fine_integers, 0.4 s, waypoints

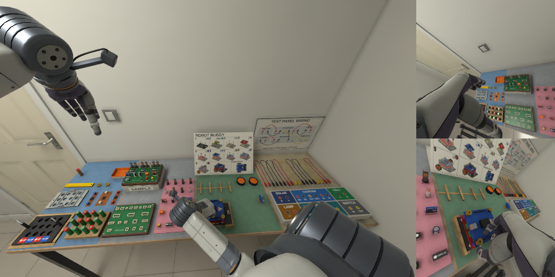R 396 -235 113, 0 1 -100, 12 -99 -1, 18, tips 15 24 124, 15 70 125, 7 43 74, -10 40 66, -21 39 59. L 613 -8 589, 0 0 -100, -100 0 0, 96, tips 15 12 123, 21 -106 124, 4 -106 125, -13 -107 122, -28 -104 102. Base. Camera 120 -53 787, 65 -50 -57, -61 -80 0
39603,-23523,11328,-31304,-1886,52,1784,1463,2391,12436,1521,7016,12521,664,4334,7444,-959,3986,6555,-2138,3924,5926,61338,-756,58919,22221,-22197,-1,9600,1508,1198,12309,2107,-10567,12423,400,-10621,12529,-1252,-10688,12155,-2813,-10439,10221,0,0,0

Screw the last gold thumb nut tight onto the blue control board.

39605,-23521,11335,-31303,-1885,49,9600,1551,-1205,12268,2269,10602,12425,580,10054,12581,-1039,3995,6552,-2119,3922,5926,61337,-755,58919,22218,-22197,3,9600,1508,1197,12309,2107,-10567,12423,400,-10621,12529,-1252,-10688,12155,-2813,-10439,10221,8,-3,0
